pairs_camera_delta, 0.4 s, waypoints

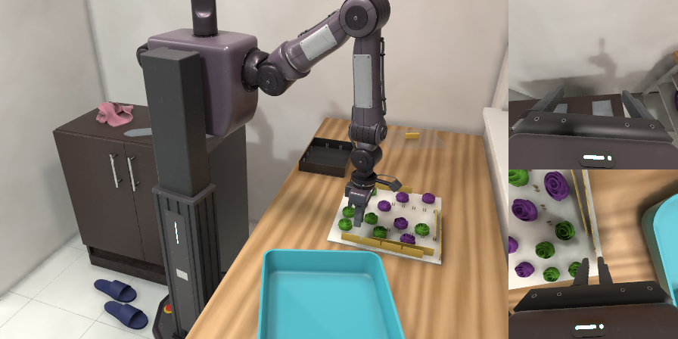R 302 147 1226, 2 87 48, -46 44 -77, 16. L -164 -413 1924, 24 23 94, 88 35 -31, 110. Base. Camera 809, -2 -88 -48

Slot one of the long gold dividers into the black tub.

R: position x=-2 y=+48 z=+21 rotation rx=-0.1 ry=-3.1 rz=-1.6 | L: position x=+0 y=+0 z=+0 | base forward=+0 left=+0 turn_left=+0.0
